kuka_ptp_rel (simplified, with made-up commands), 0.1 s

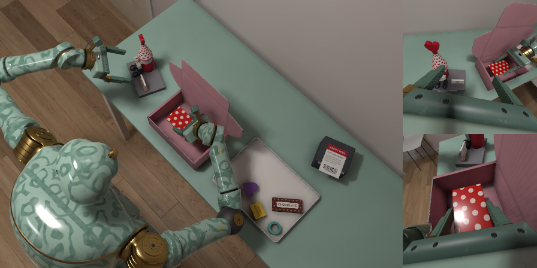R joints 69 24 -61 93 -118 74 -51, 537 34 68, 5 73 -68, 100 -8 -1, 74. L joints 45 87 -20 130 -106 54 -7, 507 290 235, 67 -47 -58, -58 -81 -1, 110. Torso joints 230. Base. Camera 122 -410 1439, 29 25 -93, 67 -75 1

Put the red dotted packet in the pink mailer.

R: PTP_REL {A1 -0.11, A2 -0.24, A3 -0.12, A4 -0.26, A5 -0.08, A6 -0.23, A7 0.00}
R: GRIP(71.7)
L: PTP_REL {A1 0.05, A2 -0.08, A3 0.01, A4 0.03, A5 -0.11, A6 0.11, A7 0.04}
